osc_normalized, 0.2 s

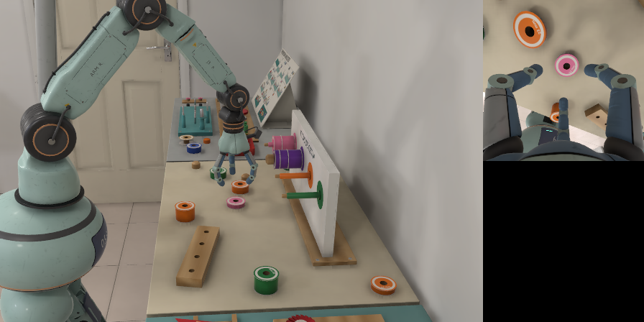R 451 178 90, 2 3 -100, 6 -100 -3, 74, tips 0 -45 147, 39 22 147, -39 23 146. Base. Camera 349 -1236 729, 8 92 -38, 100 -8 1

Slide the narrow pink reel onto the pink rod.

[0.018, -0.019, -0.067, -0.027, 0.039, 0.021, -0.04, 0.000, 0.000, 0.000, 0.000, 0.000, 0.000, 0.000, 0.000, 0.000, 0.000, 0.000, 0.000]
